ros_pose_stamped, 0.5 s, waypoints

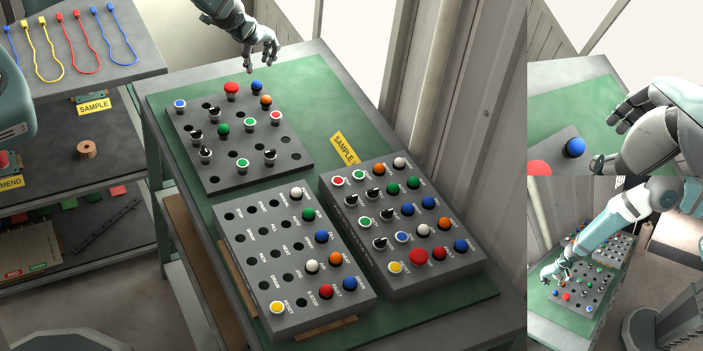R 749 125 132, 0 0 -100, 99 16 0, 40, tips 15 19 124, 22 74 125, 4 74 126. Camera -113 -1072 1276, 41 56 -72, 82 -58 2
pose: {position: {x: 0.7493, y: 0.1249, z: 0.1325}, orientation: {x: -0.648, y: -0.762, z: 0.003, w: 0.000}}
gripper: {position: 0.0400}
thumb: {thumb_x: 0.0150, thumb_y: 0.0193, thumb_z: 0.1245}
index: {index_x: 0.0215, index_y: 0.0743, index_z: 0.1254}
middle: {middle_x: 0.0039, middle_y: 0.0743, middle_z: 0.1257}

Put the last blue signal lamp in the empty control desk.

pose: {position: {x: 0.7541, y: 0.1384, z: 0.0629}, orientation: {x: -0.641, y: -0.768, z: -0.001, w: -0.002}}
thumb: {thumb_x: 0.0151, thumb_y: 0.0194, thumb_z: 0.1245}
index: {index_x: 0.0215, index_y: 0.0742, index_z: 0.1254}
middle: {middle_x: 0.0039, middle_y: 0.0750, middle_z: 0.1258}
